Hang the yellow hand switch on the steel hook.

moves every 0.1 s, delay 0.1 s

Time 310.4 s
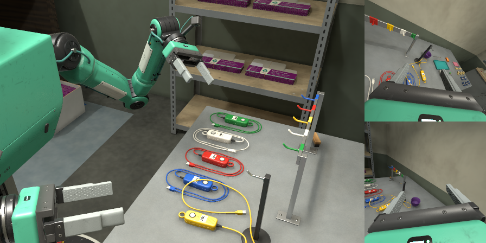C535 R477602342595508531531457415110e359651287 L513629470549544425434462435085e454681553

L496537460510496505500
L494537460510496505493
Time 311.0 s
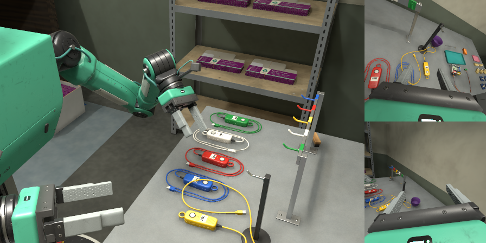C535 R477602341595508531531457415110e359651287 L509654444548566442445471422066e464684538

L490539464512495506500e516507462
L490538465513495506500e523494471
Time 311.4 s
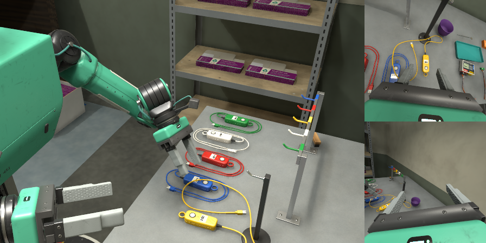C535 R477602341595508531531457415110e359651287 L506671428545580460454483413062e474682525

L494538476515494508500e530478475
L497533483514494507500e526478476
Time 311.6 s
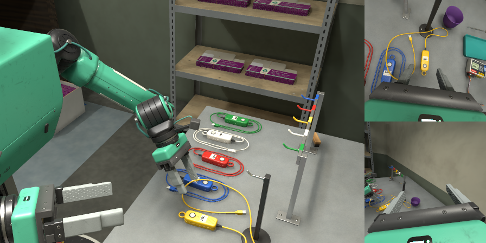C535 R477602341595508530531457415110e359651287 L505680423542586472459490409062e481678519

L499524491512495506500e520482482
L500515497508497504500e513487490
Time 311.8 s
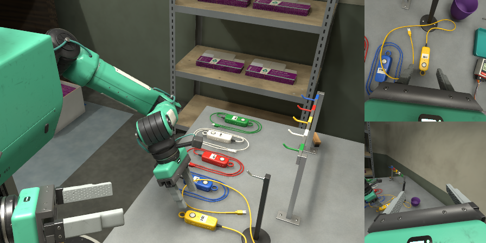C535 R477602341595508531531457415110e359651287 L505686420539590482464497407062e485673515

L501507500504498502500
hold
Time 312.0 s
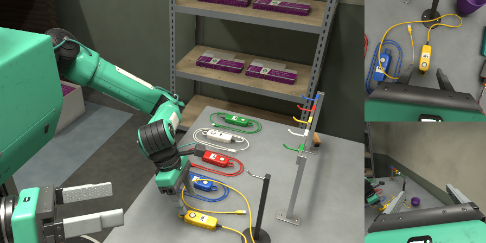C535 R477602341595508531531457415110e359651287 L505688420538591486465500406062e487672514

hold
L499499501
hold
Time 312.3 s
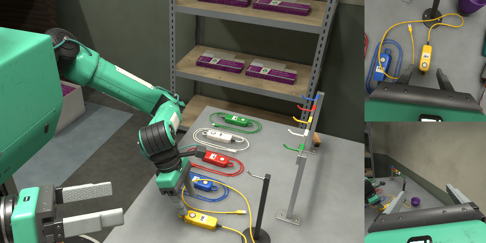C535 R477602341595508531531457415110e359651287 L505688420538591486465500406062e487672514

hold
L499499502
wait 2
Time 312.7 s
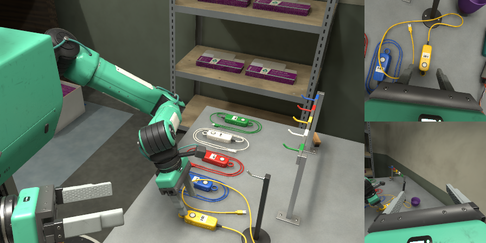C535 R477602341595508531531457415110e359651287 L505688420538591486465500406062e487672514

L500500501500500501497
L504504500500500501497e505492503
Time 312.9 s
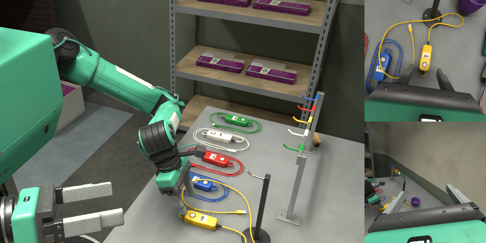C535 R477602341595508531531457415110e359651287 L505688420538591486465500406062e487672514

L508509498500501500495e509485506
L511515498e510482508
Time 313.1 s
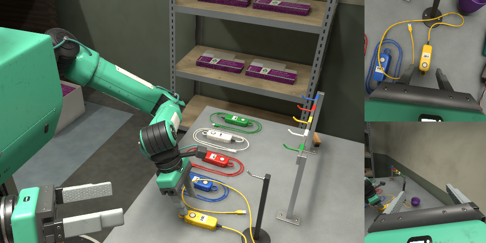C535 R477602341595508531531457415110e359651287 L506690420537592486465500406054e489669515

L513521498e506488506
L511521498e501498503
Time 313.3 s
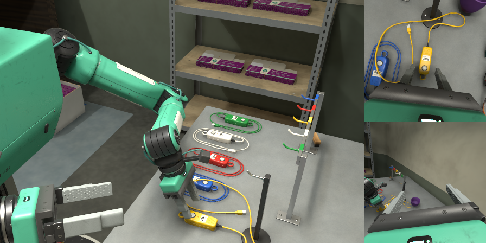C535 R477602341595508531531457415110e359651287 L509694419538592486465500406054e490666517

L508518498
L505513498
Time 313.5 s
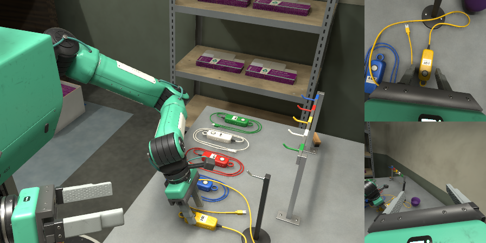C535 R477602341595508531531457415110e359651287 L512699419537592486465500407054e490667517

L503508499
hold
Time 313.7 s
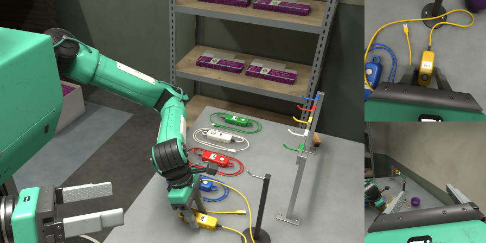C535 R477602341595508531531457415110e359651287 L513701418537592486465500407054e489667517

hold
L499499501500500500460
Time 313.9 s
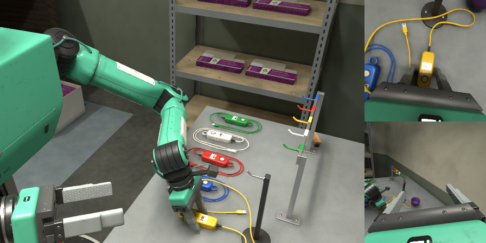C535 R477602341595508531531457415110e359651287 L513702418537592486464500407054e489667517

L499500501500500500460
L499500501500500500460
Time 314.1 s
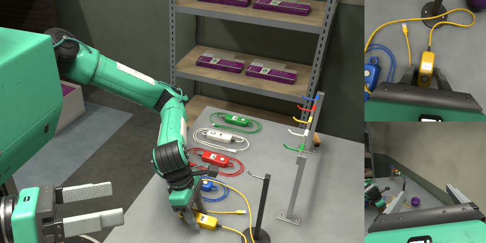C535 R477602341595508531531457415110e359651287 L513702418537592486464500407040e489667517

L499499501500500500465
hold
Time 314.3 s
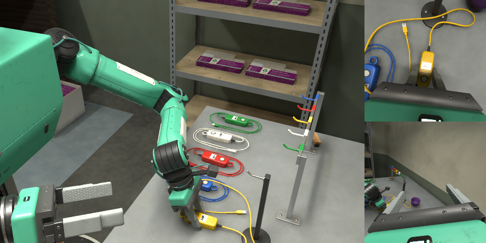C535 R477602341595508531531457415110e359651287 L513702418537592486464500407034e489667517

hold
L500492501500501500500
L500484501501503500500
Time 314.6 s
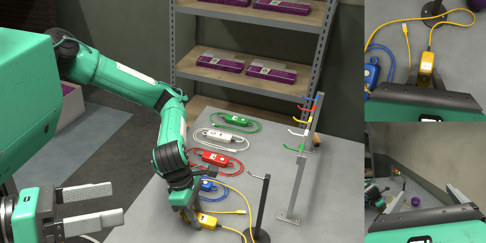C535 R477602341595508531531457415110e359651287 L513701418537592486464500407034e490667517

L500475501503508498500
L499470501504512497500
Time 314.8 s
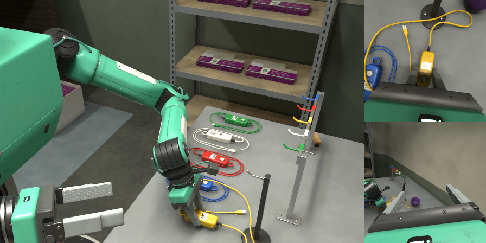C535 R477602341595508531531457415110e359651287 L513697418537592486461502408034e491664516

L499473502506515497500
L500478502507517496500
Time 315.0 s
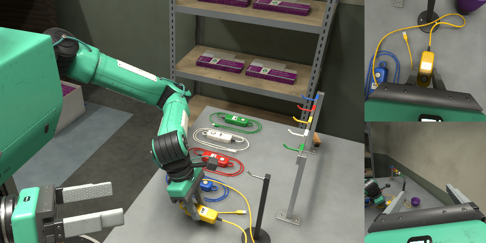C535 R477602341595508531531457415110e359651287 L513691418538591486452506413034e494660516

L500482501507517496500
L500484501507517496500
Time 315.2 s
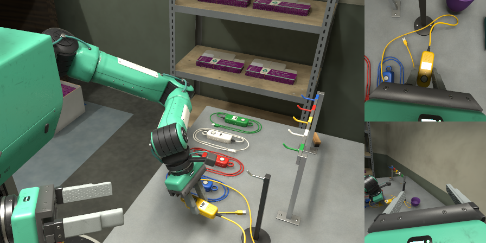C535 R477602341595508531531457415110e359651287 L513687418539591486441513420034e496657516

L500486501507517496500
L499487502507517496500
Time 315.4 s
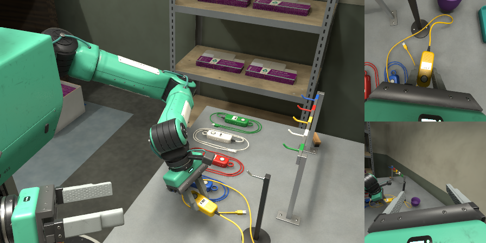C535 R477602341595508531531457415110e359651287 L513684418540591486432519429034e497653516

L500487501507517496500
L500487501507517496500
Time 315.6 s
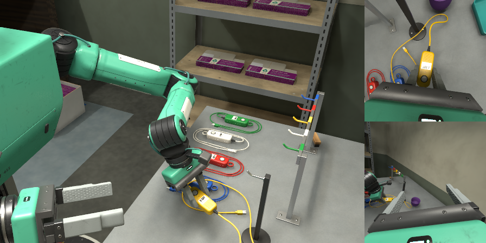C535 R477602341595508531531457415110e359651287 L513681418541590486424525440034e498650516

L500488501507517497500
L500488501507517496500
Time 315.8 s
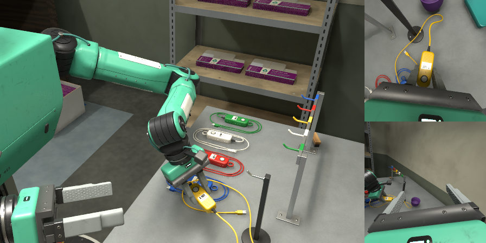C535 R477602341595508531531457415110e359651287 L513678418542590486418530452034e500647516

L500488501507517496500
L500488501507516496500
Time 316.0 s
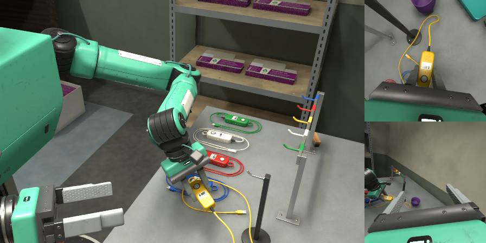C535 R477602341595508531531457415110e359651287 L513676418542589485413535465034e501644517

L500488501508516496500
L500489501508517496500
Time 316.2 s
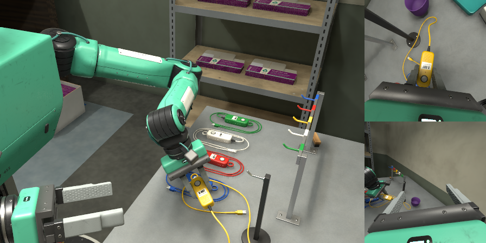C535 R477602341595508531531457415110e359651287 L513674418543589485411540478034e502641516

L501490501508517496500
L501490501508517496500
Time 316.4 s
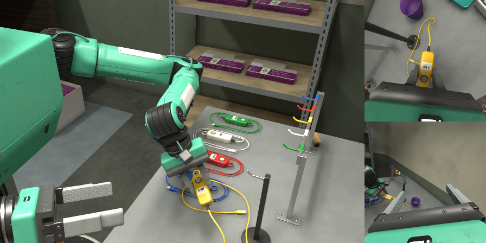C535 R477602341595508531531457415110e359651287 L514672418544589486410543492034e502638517

L501490501508516496500
L501490501508516496500
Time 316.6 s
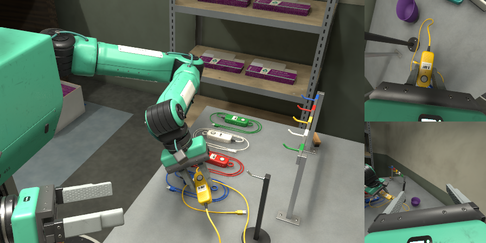C535 R477602341595508531531457415110e359651287 L514670418545588486411546506034e503635516

L501490501507516496500
L502490500508517496500
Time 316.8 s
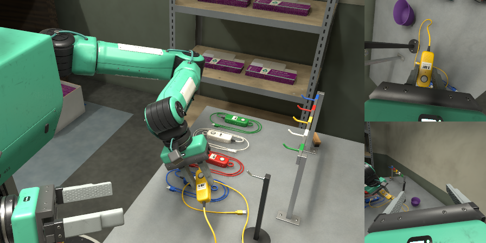C535 R477602341595508531531457415110e359651287 L514668418546588486415548520034e504632517

L502492500508516496500
L502492500508516496500
